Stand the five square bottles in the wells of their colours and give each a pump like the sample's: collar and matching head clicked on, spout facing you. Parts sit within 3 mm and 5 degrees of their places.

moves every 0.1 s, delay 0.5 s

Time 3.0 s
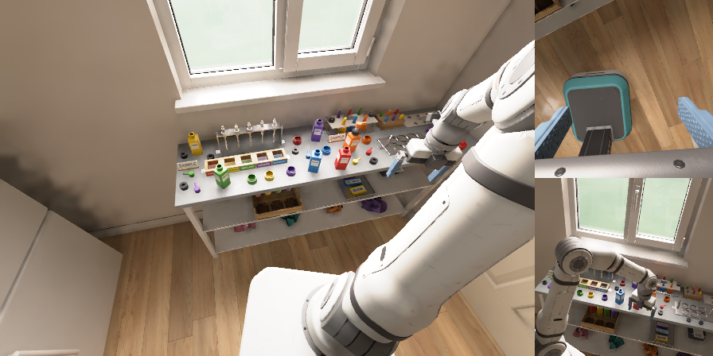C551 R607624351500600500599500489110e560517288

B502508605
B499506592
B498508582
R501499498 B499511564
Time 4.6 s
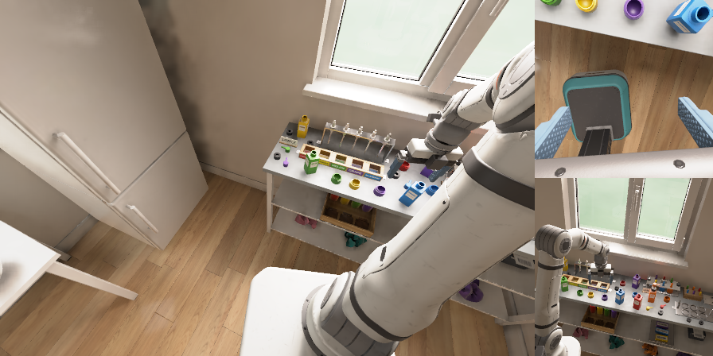C551 R607624351501600500599500489110e560517286

B542507481
B536506480
B527506480
B517506480
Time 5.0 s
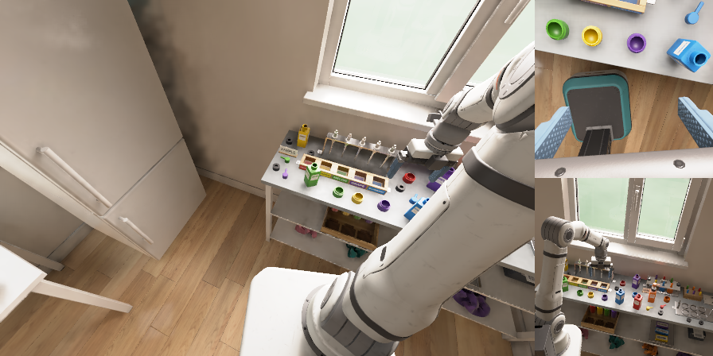C551 R607624351500600500599500489110e560517288

hold
hold
hold
hold
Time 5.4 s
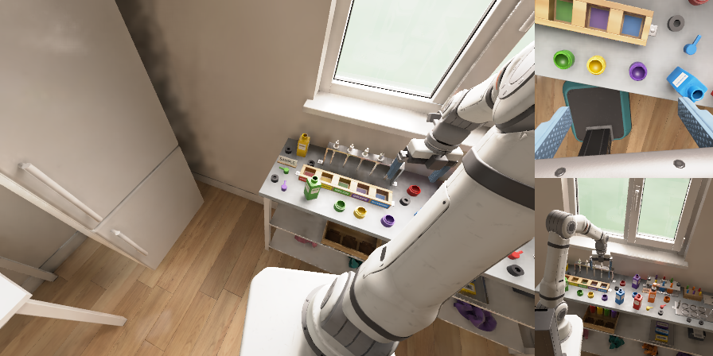C551 R607624351500600500599500489110e559517286

hold
hold
hold
hold
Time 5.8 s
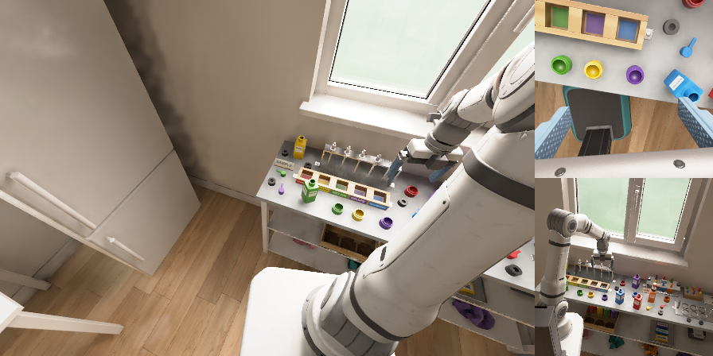C551 R607624351500600500599500489110e560517288

R509504503501503500460 B500500500
R521508506502506500460
R536515510502510500460
R547520514503513499463
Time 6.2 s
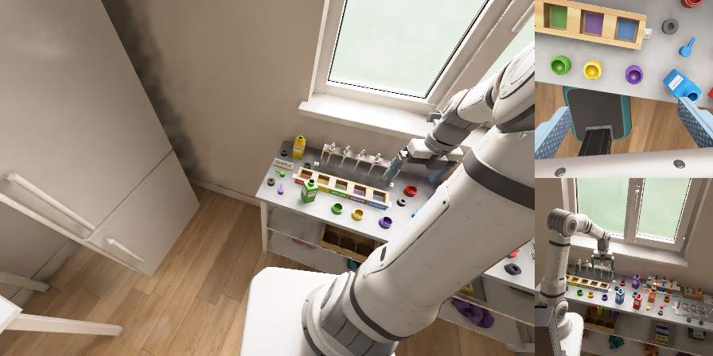C551 R607624351500600500599500489110e560517288

R554523516504515498500
R556522515504515498500
R557522515504515498500
R557523516504516498500
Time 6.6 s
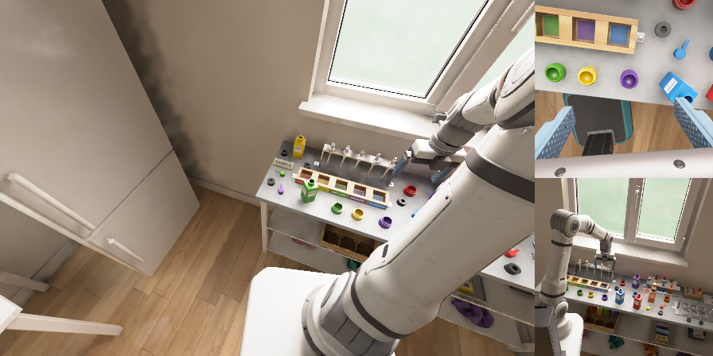C551 R615627354500600502598500481094e565519292

R557524516504516498500
R557524516504516497500
R556523516504515497500
R551523515504514497500
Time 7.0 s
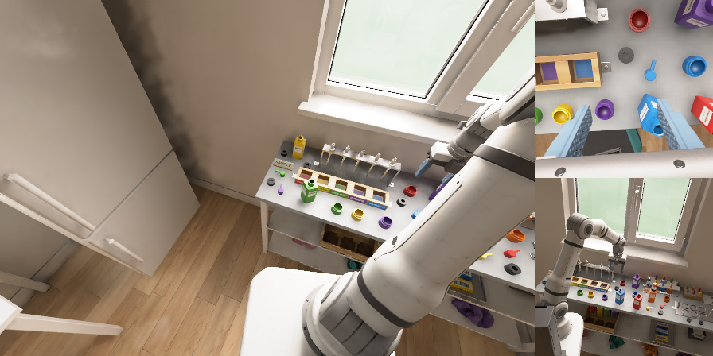C551 R638636360503600507592500460066e580528301

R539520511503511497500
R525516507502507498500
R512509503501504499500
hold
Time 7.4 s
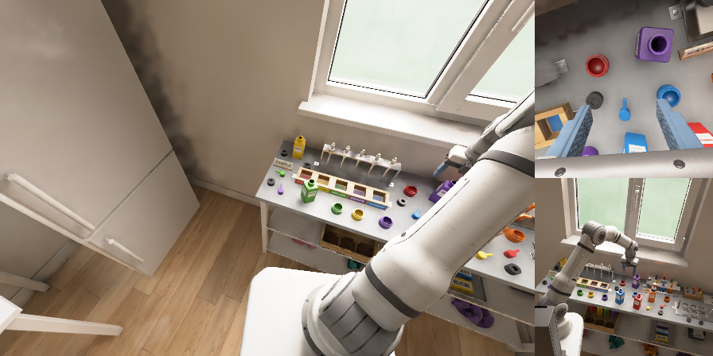C551 R659645366507599510582500442066e592538307

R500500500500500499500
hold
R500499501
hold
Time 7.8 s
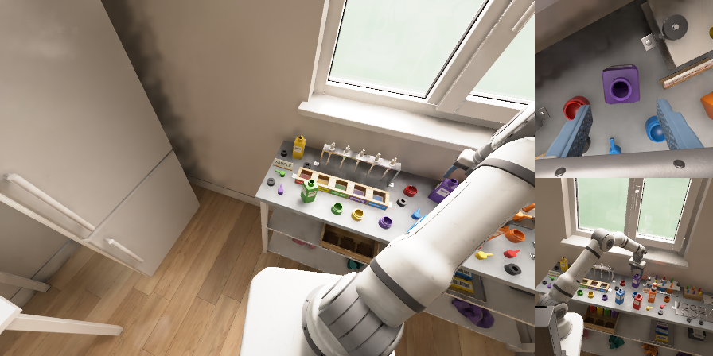C551 R674653370511599513573501431066e603551312

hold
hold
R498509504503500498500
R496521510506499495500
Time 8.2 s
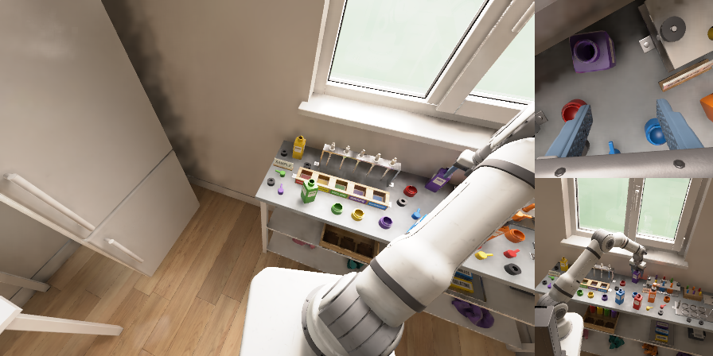C551 R674653370512598513573500431066e603551312

R494535517509498491500
R493542521511497489500
R493538519511498490500
R495528514508498493500
R498514507505499496500
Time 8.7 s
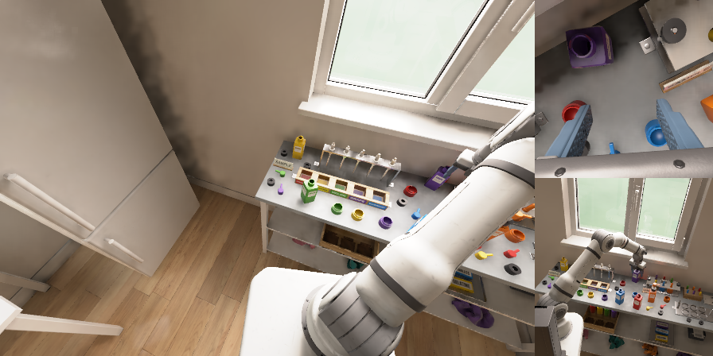C551 R674655371513598514573500431066e603551313

hold
hold
hold
R504500504499501500491
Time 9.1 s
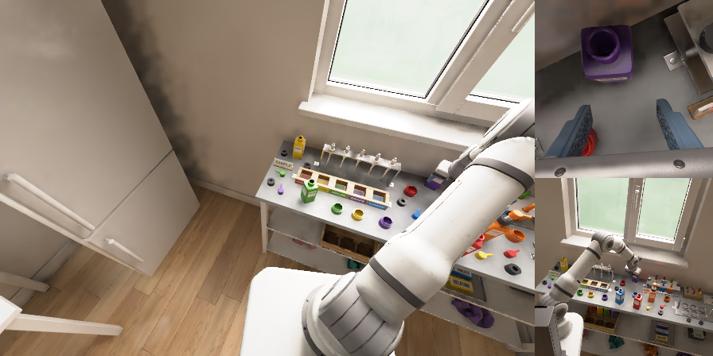C551 R671671379526592530575500434066e603556317

R509501510
R513503515500501500500
R514504516
R513503515
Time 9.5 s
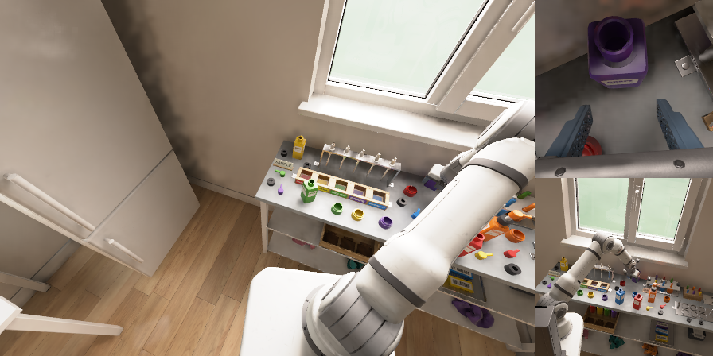C551 R670674380528590532575500434066e604556318

R511503512
R506502507
hold
hold
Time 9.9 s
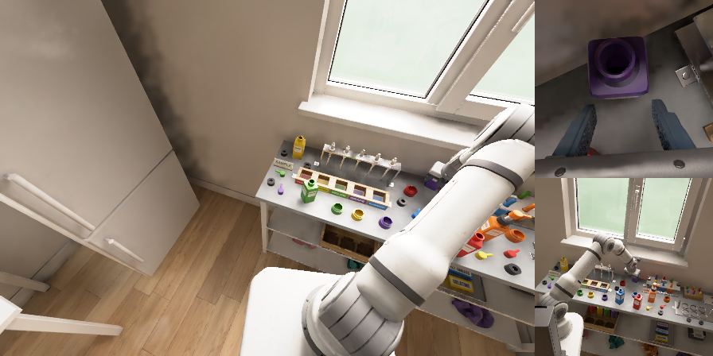C551 R674675385528591531575500433057e606561320

hold
R500499500500500500485
hold
hold
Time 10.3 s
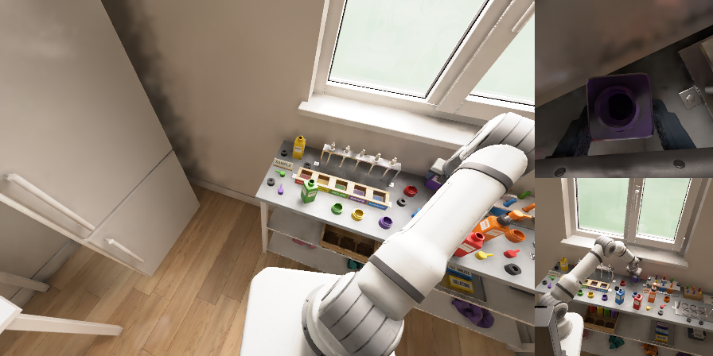C551 R678676389528591531574500433057e607565322

hold
hold
hold
R499500499
R495496494500500500495
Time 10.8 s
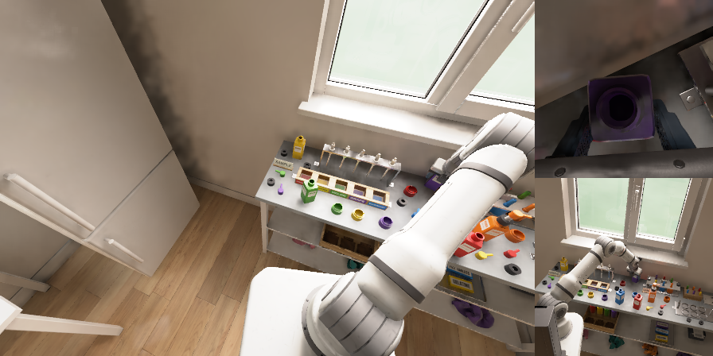C551 R678675389528591531574500433052e607565322

R490493488
R482489478500499500500
R475487471500496500500
R474481474500487500500
R476477480500479500500
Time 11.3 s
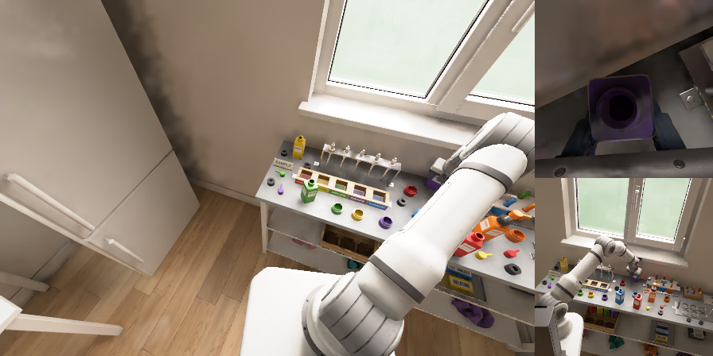C551 R678675389528591531575500433046e606564322

R471479486500471501500
R458485492500464501500
R446491497500459500500
R440496500500457500500
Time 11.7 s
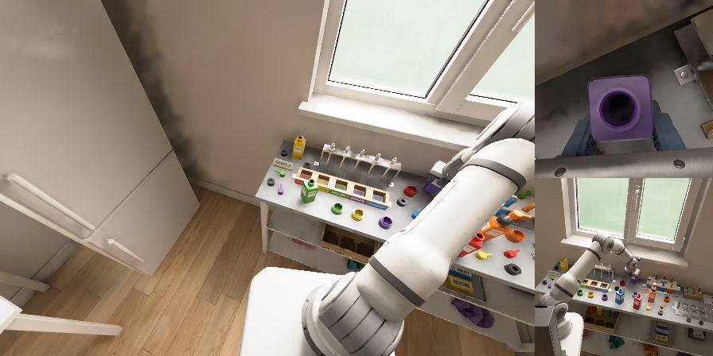C551 R671672381528590532576500435046e603555317

R438498501500456500500
R437499501500455501500
R437500502500456501500
R437500503500456500500
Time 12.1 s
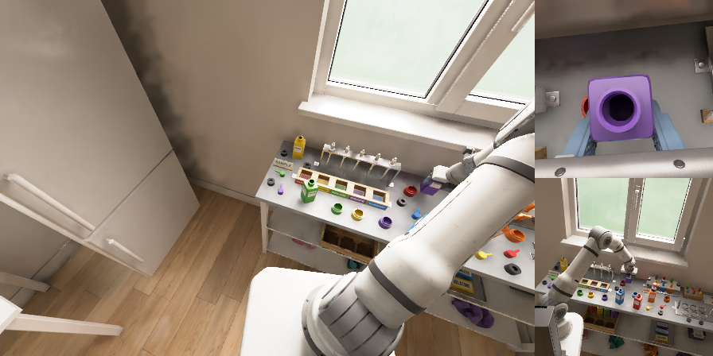C551 R655663374510591541597500476046e597543309

R439501504500456500500
R441501505500458500500
R451504504499464501500
R465506502499474501500
